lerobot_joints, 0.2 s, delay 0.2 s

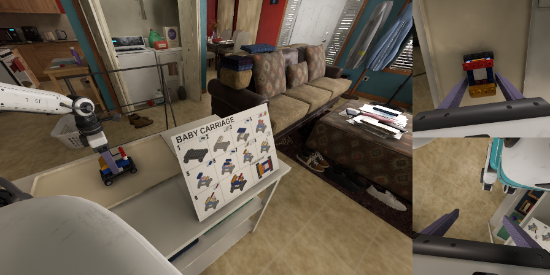R joints 114 52 -70 136 -51 104 -88, 242 -185 285, 0 0 -100, 0 100 0, 128. L joints 23 115 -57 99 -69 57 -30, 261 607 67, 0 0 -100, -28 -96 0, 82. Torso joints 328. Base. Head 35 38. Camera 141 50 529, 65 45 -62, 57 -82 0
{"right_j1.pos": 113.5, "right_j2.pos": 52.1, "right_j3.pos": -70.4, "right_j4.pos": 136.4, "right_j5.pos": -51.4, "right_j6.pos": 103.6, "right_j7.pos": -88.2, "right_grip.pos": 100, "left_j1.pos": 23.2, "left_j2.pos": 114.7, "left_j3.pos": -56.8, "left_j4.pos": 99.2, "left_j5.pos": -68.7, "left_j6.pos": 57.4, "left_j7.pos": -29.8, "left_grip.pos": 64, "t1.pos": 327.5, "forward.pos": 0.0, "left.pos": 0.0, "turn_left.pos": 0.0, "pan.pos": 35.0, "tilt.pos": 38.0}

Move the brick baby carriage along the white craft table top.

{"right_j1.pos": 113.5, "right_j2.pos": 52.1, "right_j3.pos": -70.4, "right_j4.pos": 136.4, "right_j5.pos": -51.4, "right_j6.pos": 103.6, "right_j7.pos": -88.1, "right_grip.pos": 100, "left_j1.pos": 23.2, "left_j2.pos": 114.7, "left_j3.pos": -56.7, "left_j4.pos": 99.3, "left_j5.pos": -68.7, "left_j6.pos": 57.4, "left_j7.pos": -29.8, "left_grip.pos": 33, "t1.pos": 327.5, "forward.pos": -0.2, "left.pos": 0.0, "turn_left.pos": 0.0, "pan.pos": 35.0, "tilt.pos": 38.0}
